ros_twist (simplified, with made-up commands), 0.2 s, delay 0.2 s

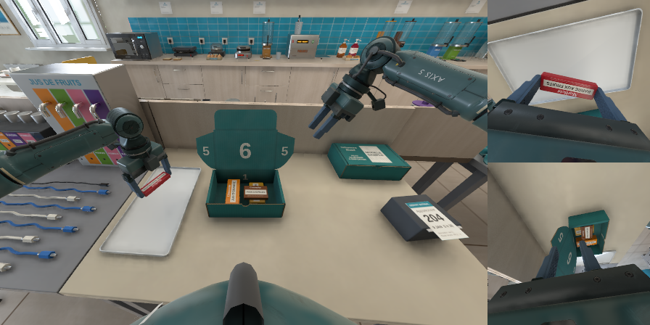R 563 -217 253, 7 41 -91, -100 0 -7, 41. L 488 287 105, 1 0 -100, 88 -47 1, 100. Base. Head 0 40. Camera 114 0 501, 77 0 -64, 0 -100 0

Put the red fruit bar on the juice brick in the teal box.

right_twist: {linear: {x: 0.000, y: 0.000, z: 0.000}, angular: {x: 0.00, y: 0.00, z: 0.00}}
right_gripper: {position: 0.041}
left_twist: {linear: {x: 0.000, y: -0.150, z: 0.000}, angular: {x: -0.01, y: 0.02, z: -0.75}}
left_gripper: {position: 0.098}
cmd_vel: {linear: {x: 0.000, y: 0.000}, angular: {z: 0.00}}
head: {pan: 0.00, tilt: 0.00}
